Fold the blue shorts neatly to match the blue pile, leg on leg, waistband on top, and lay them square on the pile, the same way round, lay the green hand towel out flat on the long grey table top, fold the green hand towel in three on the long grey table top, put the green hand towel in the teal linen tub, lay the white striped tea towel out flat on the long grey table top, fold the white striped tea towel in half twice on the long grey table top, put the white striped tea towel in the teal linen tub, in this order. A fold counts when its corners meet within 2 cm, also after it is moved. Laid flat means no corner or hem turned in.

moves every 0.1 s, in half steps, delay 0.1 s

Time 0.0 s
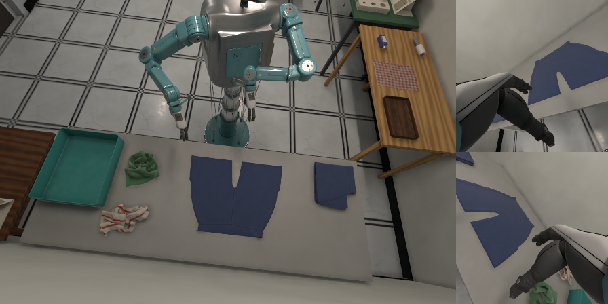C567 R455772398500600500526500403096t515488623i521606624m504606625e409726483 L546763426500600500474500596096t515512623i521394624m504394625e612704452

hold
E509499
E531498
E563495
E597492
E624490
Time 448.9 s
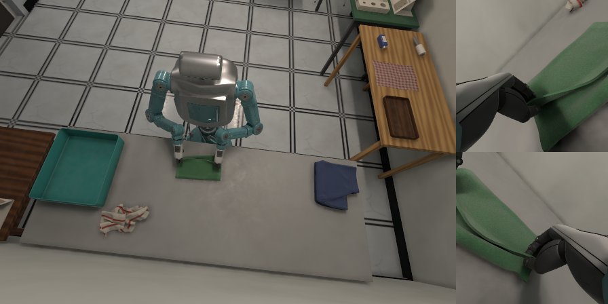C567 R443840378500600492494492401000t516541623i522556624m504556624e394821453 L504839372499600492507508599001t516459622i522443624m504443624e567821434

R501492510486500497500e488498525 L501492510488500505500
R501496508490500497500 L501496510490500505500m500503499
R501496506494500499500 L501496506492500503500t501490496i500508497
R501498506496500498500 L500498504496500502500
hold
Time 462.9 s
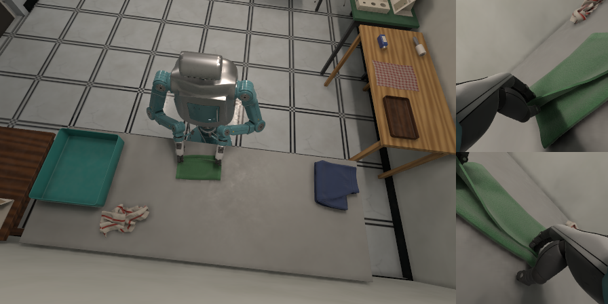C567 R444843387500600498493498400059t515511624i521585626m504586625e395822458 L504837375494598480506520598001t516459622i521443625m504443624e570821439

R502486498502500498500i500497500 L500496500500500502500
R506478495504500496500m500497500 L500494500502500504500
R509472493505500493500e508498473 L500492502503500506500
R519476490505500490500i500500499m500500499 L498490502503502508500
R527484486505500488500m500501500 L498488502503502510500
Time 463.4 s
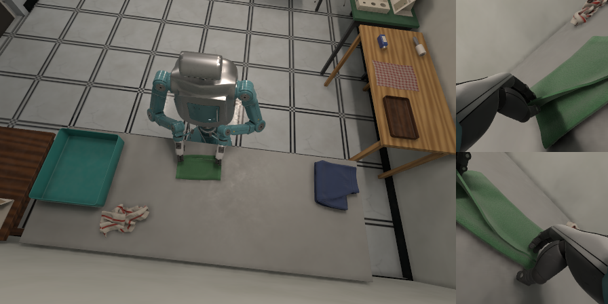C567 R446838386504600501493501400055t515511624i521582626m504581625e396822455 L504835375491598481505519598001t516459622i521443625m504443624e571820439

R535492485505500488500 L498488500503500510500
R537496487505502488500t500501500i500499500 L498490500503500508500
R539498488503502490500i500499501m500499500 L500492502503502506500
R539498488501502490500m500499500 L500494502
R539500488501502490500t500505500i500497500m500498500 L500496500500500504500
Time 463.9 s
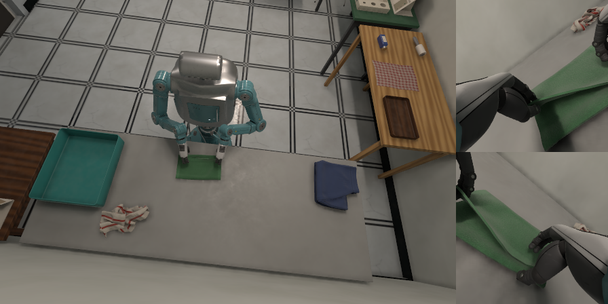C567 R456837383514599505493506400054t515512624i521581625m504582625e403824449 L504833375484597484505517598001t516459622i521443625m504443624e572820439

R537502489501502492500t500502500i500499500 L498496500500500504500
R535500489501502492500t500504500i500497500m500498500e514498479 L498496500
R533500491499502494500t500499500i500501500m500499500e500492474 L500496500500500502500
R526500494500502496500t500499500e500494480 L500498500
R520500494500502496500i500501500
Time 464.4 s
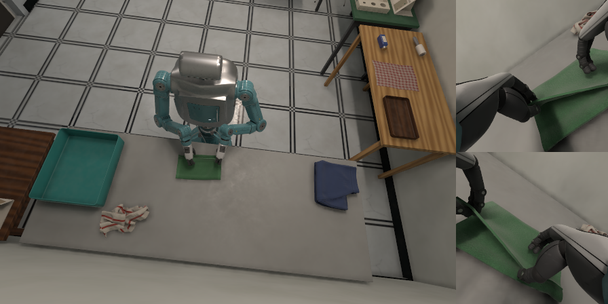C567 R465837380521598505491507401049t515515624i521579625m504580625e408824445 L503832375482597484505517598001t516459622i521443625m504443624e572820439

hold
hold
R500500500
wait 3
R500502500498498498500 L500500500500502502500
R504504502494498499500
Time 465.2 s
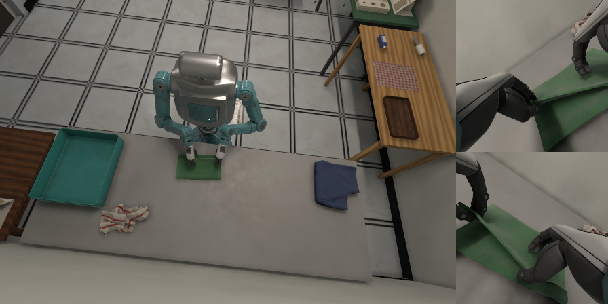C567 R467837379523597505491507401051t515514624i521580626m504580625e410823443 L503832376482597484505517598001t516459622i521443625m504443624e572820439

R506506501490498497500 L500500500500504502500
R506508501486496497500t500501500i500499500 L500500500500506502500
R508510499484496497500m500499500 L500500500500506502500
R508510499484496497500 L500500502498506502500
R508508499482496496500t500505500i500497500m500498500 L502500500498506502500
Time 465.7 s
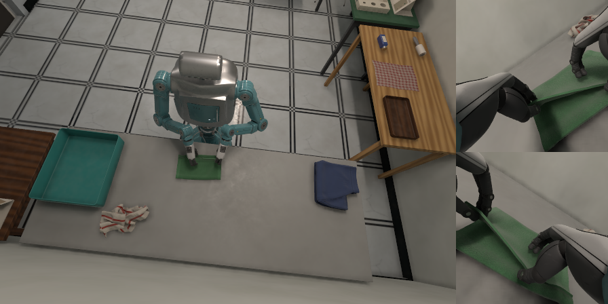C567 R469838379525597496494497400050t515514624i521579626m504579625e407824448 L503832376479597485508517598001t516459622i521443625m504443624e574819440

R506504501482496498500t500502500m500498500 L500500500500506502500
R504502500486496499500t500502500 L500500500500504502500
R502502498490496499500t500507499i500495499m500497499
R500502498492498499500t500504500i500496500m500496500
R500500498494500499500t500504500i500497500m500498500 L500500500500502502500
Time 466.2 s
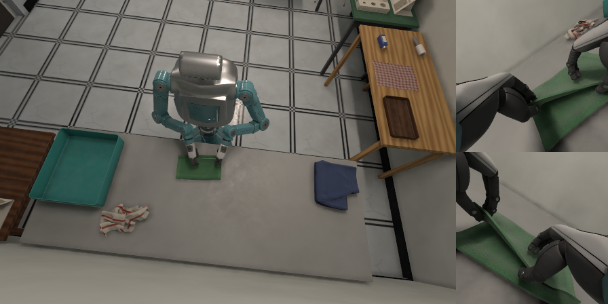C567 R470839378527595484497484401042t515519624i521575625m504577625e404824453 L503832376477596485512518598001t516459622i521443625m504443624e577818440

R500500498496500498500t500500501
R502500498496498500500t500503500i500495500m500495500
R500500498494500501500t500504500
R500500498494500501500t500505500i500495500m500495500
R500500500494500501500t500504500i500497500m500495500
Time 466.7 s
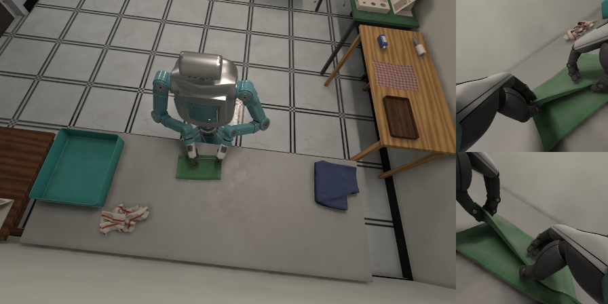C567 R470839378527594479498479402031t515524624i521569625m505571625e403824454 L503832376476596486513518598001t516459622i521443625m504443624e578817440

R500500500494500501500m500499500
R500500500494502501500i500498500m500498500
R500500500494502501500t500505500i500495500m500495500
R500502500492500501500i500495500
R500502500492500501500t500505500i500495500m500495500
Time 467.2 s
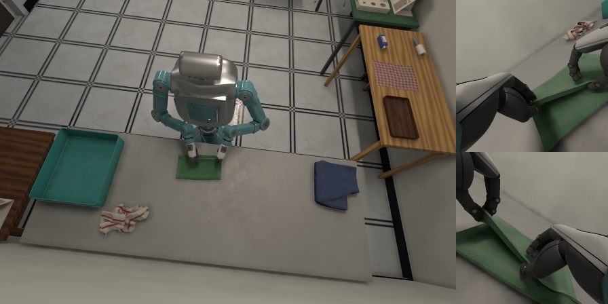C567 R470839377526593474497474403024t516527625i521565625m505567625e403825456 L503832376476596486513518598001t516459622i521443625m504443624e578817440

R500500500494502501500t500501500i500499500m499500500
R500500500494502501500t500505498i500497499m500498499
Rt499502500i500497500m500498500
R498500500496500500500t500502500i500498500m500499500
Rt500506498i500496498m500498499
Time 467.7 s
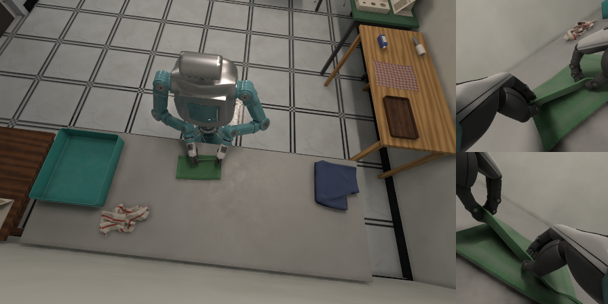C567 R470839377526591468496468405010t516535624i521559625m504561625e402825459 L503832376476596486513518598001t516459622i521443625m504443624e578817440

Rt500501500i500499500m500498500
Rt500502500i500499500m500499500
Rt500506498i500496499m500498499
Rt501513496i500491497m500496499
Rt501512496m500496499
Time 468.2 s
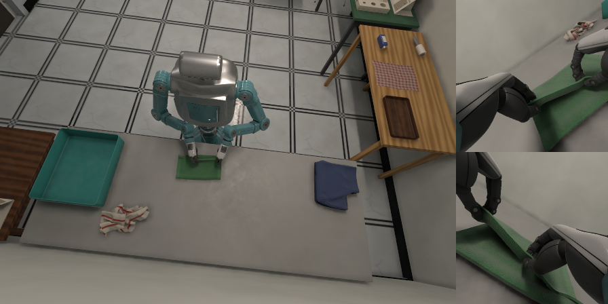C567 R470839377526591467496467406004t515538623i521556624m504559624e402825459 L503832376476596486513518598001t516459622i521443625m504443624e578817440

hold
Rt501511496i499492497m500498499
hold
Ri499491497
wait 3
R500498502
R500496504 L500502502498500500500
R501494506502500502500 L500504504
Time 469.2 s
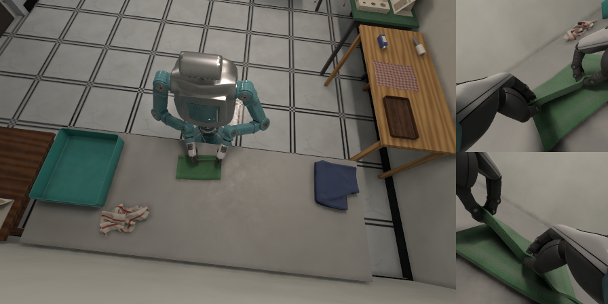C567 R470839377526591467496467406000t516541623i521555625m504555623e402825459 L503832376476596486513518598001t516459622i521443625m504443624e578817440

R501492506 L500506504
R501490506502500502500 L500508504498500498500
R501490508502500502500 L503510506
R501492510504500504500 L503510508498500498500
R501494510504500504500 L503510508
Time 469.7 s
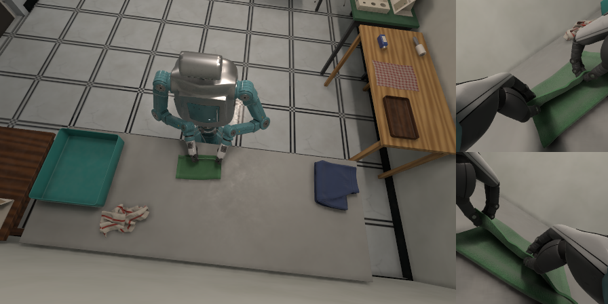C567 R470837379524592469497469405000t516541623i521555625m504555623e403825459 L503834377477596484513520597001t516459622i521443625m504443624e578817443

R501498510504500504500 L501512508498500498500
R501500510 L501512508498500498500
R501502510502500502500 L501512508
R501506510504500504500 L503512508498500498500
R501508508 L503510506
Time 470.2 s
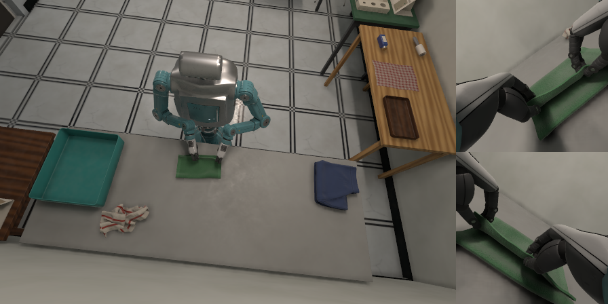C567 R470837382522593472498472404000t516541623i521555625m504555623e404825459 L504837379478596482513521597001t516459622i521443625m504443624e579817446

R501508506502500502500 L500508504
R498506504502500502500 L500508504
R498506504 L500506504
Re498498496
hold
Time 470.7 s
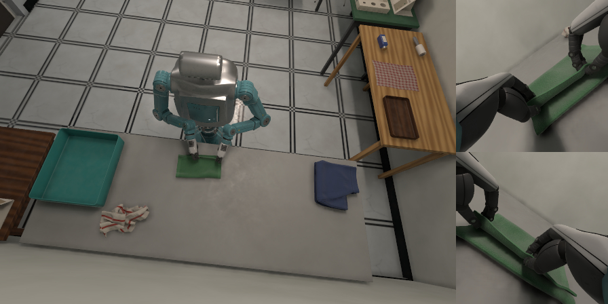C567 R470839384520594474498474404000t516541623i521555625m504555623e404825460 L504839380479596481513522597001t516459622i521443625m504443624e580817448

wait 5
R502498502
hold
hold
hold
hold
R498502502 L500502500
R498502504502500500500
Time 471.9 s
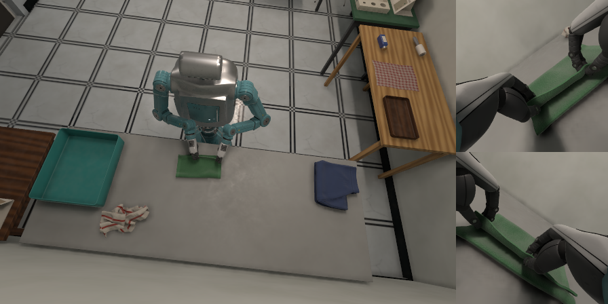C567 R470838384520594474498474404000t516541623i521555625m504555623e404825459 L504839380478596481513522597001t516459622i521443625m504443624e580817448

R499500506 L500502500500498498500
R501500506502500500500
R501502508
R501500510504500500500
R499500510 L502500502
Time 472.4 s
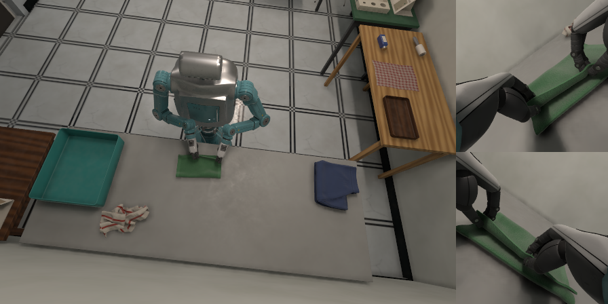C567 R470839385520595475498475403000t516541623i521555625m504555623e404825460 L504839380479596481513522597001t516459622i521443625m504443624e579818448

R499500508 L500502502
R499502506502500502500m500498500
R500500504
R500500502
Rt501512496i499491497
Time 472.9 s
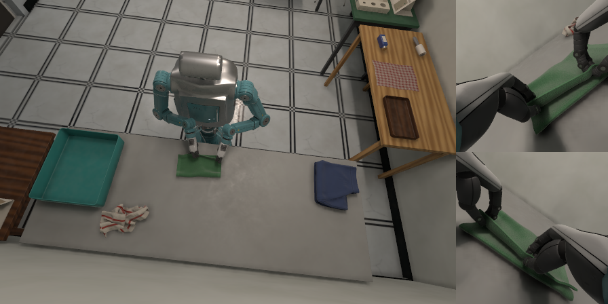C567 R470839387520595477498477403000t516541623i521555625m504555624e404826461 L504839380479596481513522597001t516459622i521443625m504443624e579818449

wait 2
Ri499490496m500498499
R500500500502500500500t501510496i499492497m500499499
R500500502504500500500t500507498i499493498m500499500 L502500502502500500500
R500500504504500500500t500506498i500494498m501500500 L502500502506500499500t500491497i499507497
R500500504506500499500t500502499i500498499m500501500 L502498502508502499500t500497499i500504499m501501500
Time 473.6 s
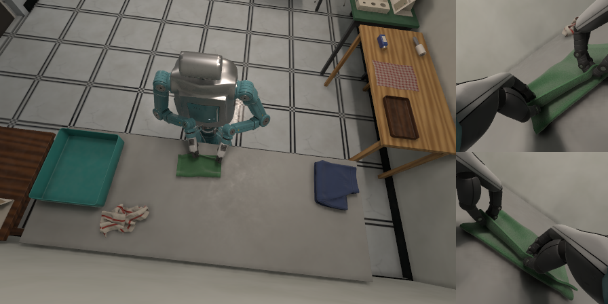C567 R470839388520596479498479402000t515540623i521555625m504555624e405826461 L504840380479596482513521597001t516459622i521443625m504443624e579818449

R499500506508500499500t500495500i500505500m500506501 L500498504508502499500t499506501i500497500m500496501
R499498506510498499500t500492501i500507500m500507501 L501500506508500497500t499509502i500496501m500495501e503498484
R499498506508498499500t500492501i500507500 L500498504508500497500t499512502i500492501m500492501e501498484
R501500506508500501500t500493500i500507500m500505500 L500498504510502499500
R501500506508500501500t500495500m500504500 L501498506508502499500i500495500m500496500
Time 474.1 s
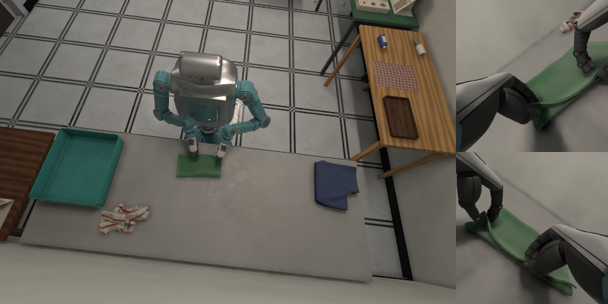C567 R470839389521597485499485401013t515533624i521561625m504561625e405826460 L505839382481598489514514598014t515467624i521439625m504438625e579817445

R501500506506500501500t500494500i500505500m500506500 L501498506506500497500t500504500i500496500m500496500
R501498506506500499500 L501498506506500497500t500503500
R501498506t500494500i500505500m500506500 L501498506506500497500t500506500i500495500m500495500
R501498506504500502500 L501498506t500504500i500497500
R499498506504500502500t500494500i500506500m500506500 L499498508504498498500t500506500i500494500m500494500
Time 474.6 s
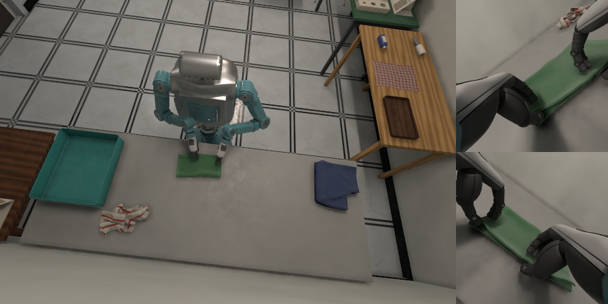C567 R470839391520597491499491400028t515525624i521568625m504569625e407826459 L505839383483598495514508599028t515474625i521432625m504432625e578817443

R499496506504500502500 L499498508504496496500t500503500i500497500m500497500
R499496506t500493500i500507500m500506500 L499496508502496496500t500507500i500493500m500494500
R498496504502500502500t500496500i500504500m500504500 L499496508502496496500t500503500i500497500m500497500
R498494504502502502500t500493500i500506500m500506500 L499494508503496494500t500507500i500493500m500493500
R490490503502502504500t500496500m500504500 L498492504501496494500t501503500i500498500m500497500
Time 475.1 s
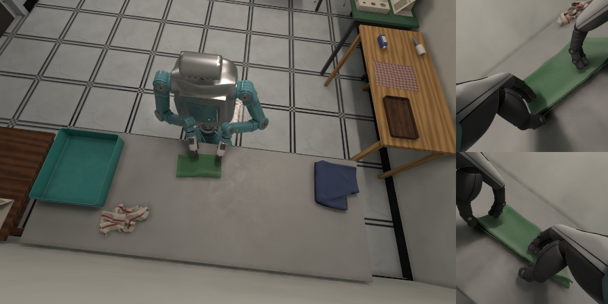C567 R470838393519598494499494400045t515517624i521577625m504577625e408826459 L505838386486599497512505599043t515482625i521424626m504424625e576819443

R480486502503502508500t500494500i500505500m500505500 L498488502501494492500t501507500i500494500m500494500
R468484501503502510500e486496483 L498488502501494492500t500503500i500497500m500498500
R460486498501502508500i500503500m500503500 L498490502499496494500t500504500i500496500m500496500
R455488496501502508500t500498500 L500492500499496494500t500503500
R455490496501500508500 L500492500i500498500
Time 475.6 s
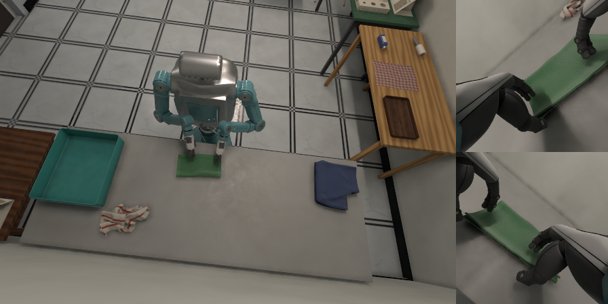C567 R463834393513599495497495400057t515511624i521583625m504583625e406825456 L505835386492600497507504600055t515488625i521418626m504418625e570821440

R455490494501500508500 L500492500500498498500
R455490494501500508500 L502492500500498498500
R459490496501502506500 L500494500500498498500
R461492495501502506500 L500494500500498498500
R467494495501500506500 L500496500
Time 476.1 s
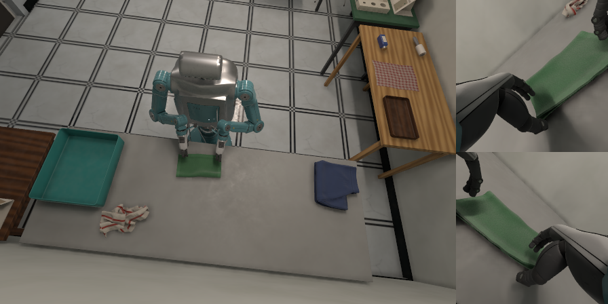C567 R451832392507600496497496400059t515510624i521584625m504584625e399823455 L505833386495600497505504600059t515491625i521416626m504416625e568821438

R473494494500500504500 L500496500500500498500
R484496497 L502498500
hold
R498500500
L500500500
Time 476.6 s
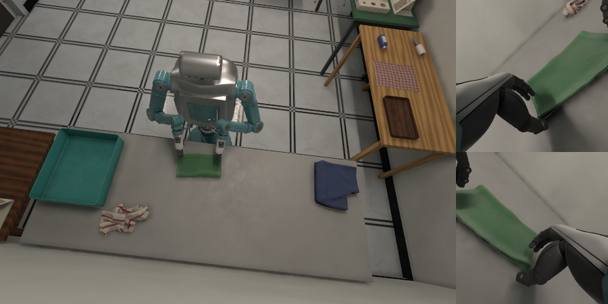C567 R446831391504600496497496400059t515510624i521584625m504584625e395822455 L505833386496600497505504600060t515491625i521416626m504416625e567821438

hold
B496500500
B483500500
B469500500
B461500500
B463501500
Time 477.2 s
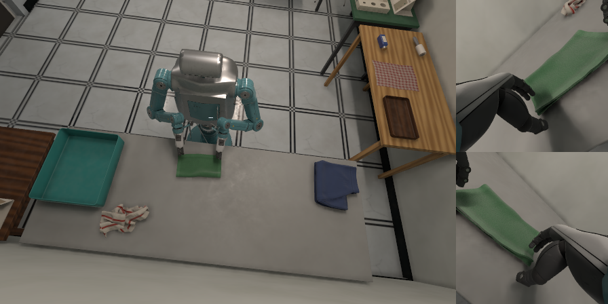C567 R446831397504600496497496400059t515510624i521584625m504584625e396822462 L506833393496600497505503600060t515491625i521416626m504416625e568821444

B476501500
hold
hold
hold
hold
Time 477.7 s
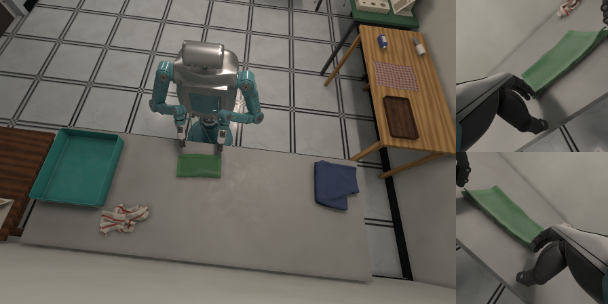C567 R447831408504600496497496400059t515510624i521584625m504584625e397822473 L507833404496600497505504600060t515491625i521416626m504416625e569821455

hold
hold
R497500492 L500500496
R495500486500500502500t500501500i500499500 L499500492t500498500i500502500m500501500
R492502481m500499500 L499502488500498498500t500496500
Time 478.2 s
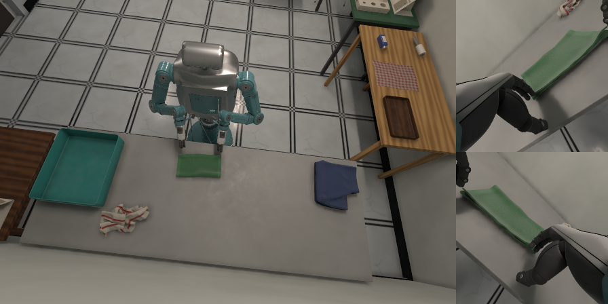C567 R447831408504600496497496400059t515510624i521584625m504584625e397822472 L507833403496600497505503600060t515491625i521416626m504416625e569821454

R490504475498500502500t500503500i500497500m500497500 L501502484t500499500m500502500
R487504471498500502500t501505500m500499500 L500504482498498496500t500498500i500501500m500501500
R487506469498500504500t500502500m500498500 L500506480t500493500i500505500m500503500
R487510469t500503500i500498500 L498510478498500498500t500500499i500501500m500501500
R487516471498500502500t500507500i500495500m500497500 L500512478498500498500t500495500i500504500m500503500
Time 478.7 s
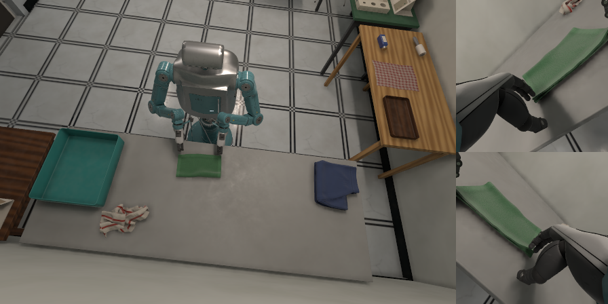C567 R444832401501600495497495400053t515513624i521581625m504582625e396821469 L507834399498600496504504600053t515487625i521419626m504418625e568821452

R488520473500500502500t500501500i500499500m500499500 L500516480t500501500i500500499
R490524477500500502500m500499500 L500520480500498498500i500501500m500501500
R492526483 L501522484i500499500
R495526490 L499522490500500500500
R498522496 L499520494
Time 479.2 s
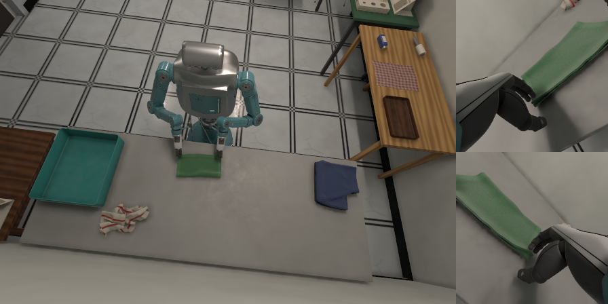C567 R442836395499600495497495400049t515515624i521579625m504580625e395820468 L507838394500600495503505600049t515485625i521421625m504421625e567821451

R500518498 L502516496
hold
L500502500
R500500502
hold
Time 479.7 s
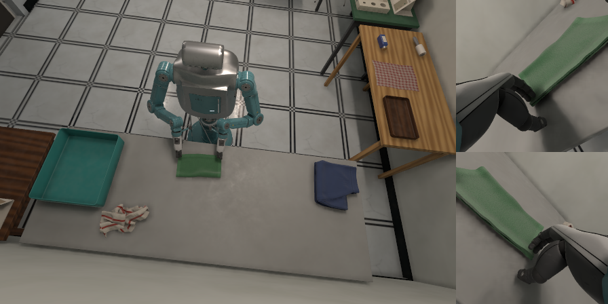C567 R441841394499600495497495400050t515515624i521579625m504580625e394820470 L507841393500600495503505600050t515486625i521421625m504420625e568821452

hold
hold
hold
L500500498
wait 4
R500504500 L500504500
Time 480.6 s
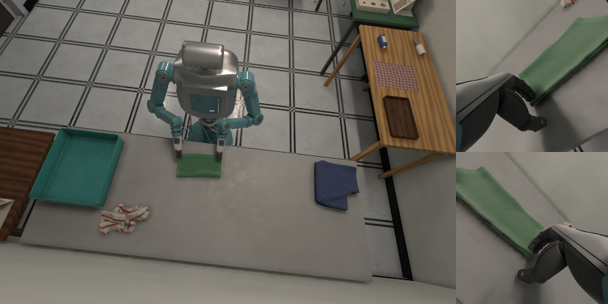C567 R441841394499600495497495400050t515515624i521579625m504580625e394820470 L507841393500600495503505600050t515486625i521421625m504420625e568821452

R500508498 L500506500
R500510500 L500508500
R500510500 L500510500
R500510500 L500510500
R500510498 L500508500
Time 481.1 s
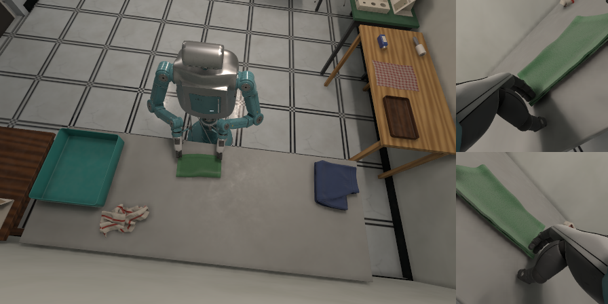C567 R441843394500600495497495400050t515515624i521579625m504580625e394821471 L507843392499600495503505600050t515486625i521421625m504420625e568821453

R500510498 L500506500
R500510500 L500506500
L500506500
L500506500
R500508500i500501501 L500508500
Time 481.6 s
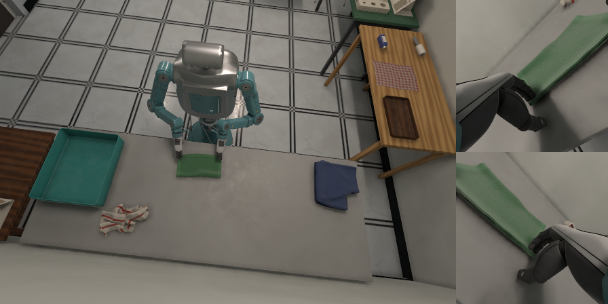C567 R441844394500600494497494400049t515515624i521579625m504579625e394821471 L507844392499600494503506600050t515486625i521421625m504421625e569821453

Li500499500
hold
R500508500
hold
Ri500502500m499501501 Li500498501
hold
Lm501500501
Ri501503500m500501501
R498502500 L500502500
R498496500 L500496500i500498500
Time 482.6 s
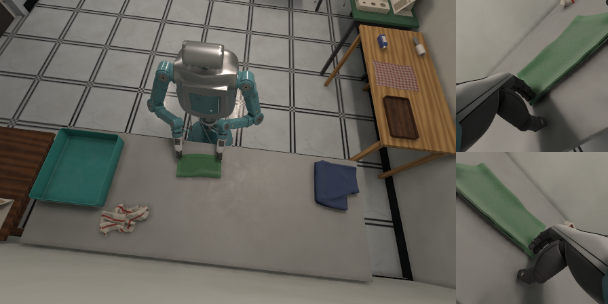C567 R441844394500600494497494400050t515515624i521579625m504579625e394821471 L507844392499600494503506600050t515486625i521421626m505421626e569821454

R500488500 L500490500
R500478500 L500482500
R500472498 L500476498m499500500
R502470500498500500500i500499500m500500499 L498472498498500500500i500501500
R508472501492500501500 L494470499492500501500
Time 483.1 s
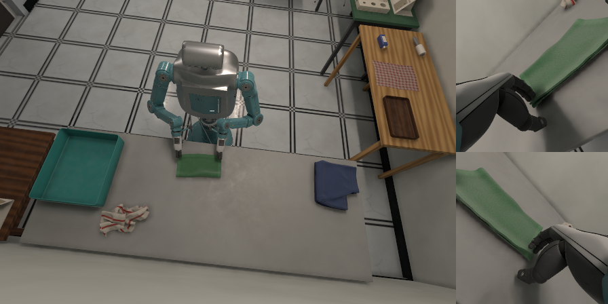C567 R441839394500600495497495400051t515515624i522581625m504580626e394821469 L507839392499600495503505600051t515486625i521419626m504421626e568821452

R514474505486500501500i499498500 L488474501486500501500
R519480506480500502500 L482480502480500502500
R519486506478500502500 L480486502478500502500
R516492505482500502500 L484490501482500502500
R512496503486500501500 L488492501486500501500
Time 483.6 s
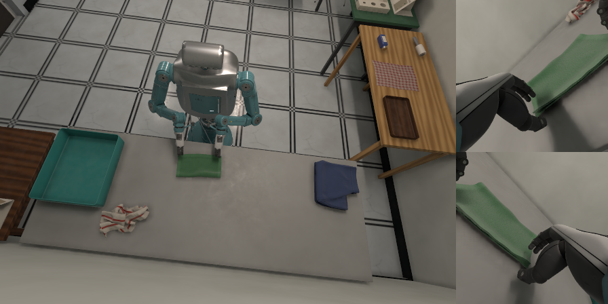C567 R445834394498598480497480402050t515515624i521579625m504580625e396821471 L503834392498598480503520598050t515486625i521420626m504421626e566822453

R506498501 L494496501492500501500
hold
hold
hold
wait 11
R501502494 L498502496502500500500
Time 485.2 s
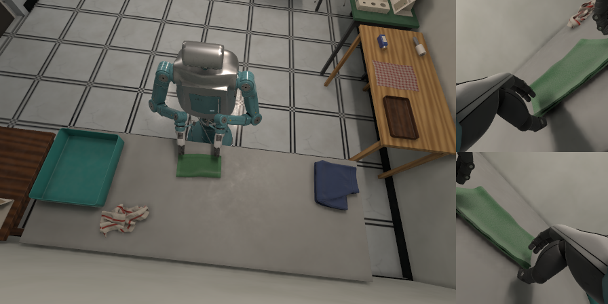C567 R446833394498597475497475403050t515515624i521579625m504580625e396822473 L502833392498597475503525597050t515486625i521420626m504421626e566822454

R501504490502498502500t500501500 L497504490i500501500
R501506484506498501500t501500500m500499500 L497506486504500500500
R500506480506500499500t501500500m501500500 L497508484506500499500t500499500m500501500
R502510478506500499500t500504500i500497500m500499500 L494510480508498499500
R502512478506498499500t500501500i500498500m500498500 L494514478508498499500i500501500
